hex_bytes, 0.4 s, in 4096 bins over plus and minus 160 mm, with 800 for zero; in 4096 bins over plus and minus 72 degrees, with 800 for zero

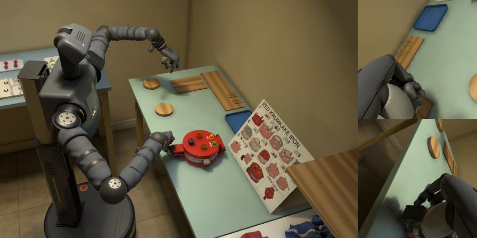R 0 1235 1191, 43 90 12, -23 -2 97, 14, tips 15 27 124, 15 67 125, 7 45 62, -10 43 56, -22 42 51. L -1 1105 1652, 0 100 0, -98 0 21, 0, tips 22 -44 80, 18 -48 124, 6 -43 74, -10 -40 67, -22 -38 60. Base. Camera 1295, 2 66 75, 100 -4 0

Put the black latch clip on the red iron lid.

7FC803805800800800DDD7EF75D8287E78B6830800800800800800800800800800800800800800800800FFF800800800800800800800800800800800800800800800800800800
